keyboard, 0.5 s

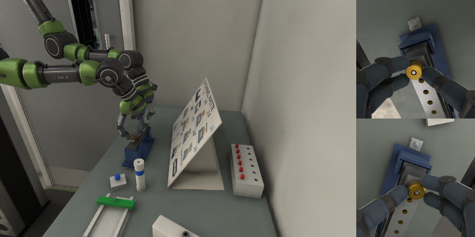R -161 401 617, -12 99 -4, -95 -13 -30, 15, tips 0 -17 145, 12 15 145, -12 16 147. L -140 400 749, -10 99 6, 82 12 -56, 13, tips 0 16 146, 12 -15 146, -12 -14 147. Base. Camera 533, 1 47 88, 100 -2 0

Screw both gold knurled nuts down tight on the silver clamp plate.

R> d8 r17 s26 k2 q49 j2 z8 thumb 0 -1 0 index 0 2 1 middle 0 1 0 L> r1 s2 e28 x13 thumb 0 -5 -2 index 0 5 -1 middle 0 5 -2
